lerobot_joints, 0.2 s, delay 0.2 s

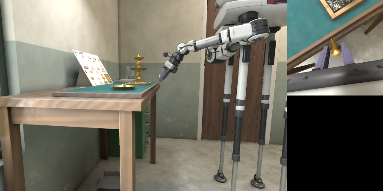R joints -115 104 92 136 83 41 -4, 598 202 866, 58 -19 -79, -29 -96 1, 29. Torso joints 543. Base. Camera 478 1279 894, 21 -97 -12, -98 -22 0
{"j1.pos": -115.1, "j2.pos": 103.8, "j3.pos": 92.2, "j4.pos": 136.0, "j5.pos": 83.4, "j6.pos": 40.9, "j7.pos": -4.0, "grip.pos": 26, "t1.pos": 543.2, "forward.pos": 0.0, "left.pos": 0.0, "turn_left.pos": 0.0}

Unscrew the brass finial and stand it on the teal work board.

{"j1.pos": -108.7, "j2.pos": 95.6, "j3.pos": 92.4, "j4.pos": 130.8, "j5.pos": 121.1, "j6.pos": 39.8, "j7.pos": -40.7, "grip.pos": 18, "t1.pos": 542.8, "forward.pos": 0.0, "left.pos": 0.0, "turn_left.pos": 0.0}
